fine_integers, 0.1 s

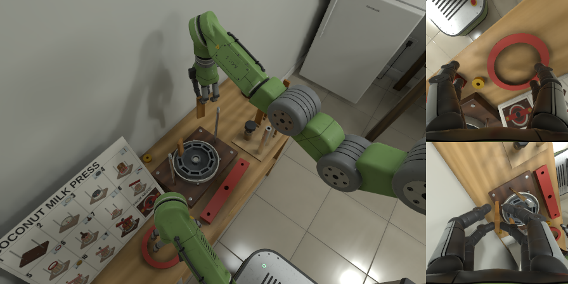R 667 -264 254, -1 -1 -100, -90 44 1, 18, tips 19 -17 147, 18 17 146, -18 11 144, -18 -10 144. L 462 113 63, 0 0 -100, 58 81 0, 126, tips 18 74 147, 18 -74 146, -18 -74 147, -18 74 146. Base. Camera 293 222 928, 30 -45 -84, -78 -62 5
66679,-26434,25448,16498,-26535,45,1822,1866,-1673,14664,1842,1749,14648,-1842,1050,14397,-1842,-1020,14385,46217,11322,6300,-9635,-29893,10,12610,1831,7382,14662,1842,-7428,14631,-1842,-7430,14674,-1842,7411,14633,0,0,0

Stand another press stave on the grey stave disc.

66948,-21235,23202,18062,-25721,51,1815,1864,-1716,14734,1842,1698,14575,-1842,-508,13637,-1842,534,13626,46209,11319,6299,-9636,-29898,24,12610,1833,7413,14666,1842,-7432,14623,-1842,-7410,14609,-1842,7422,14623,-6,-1,1
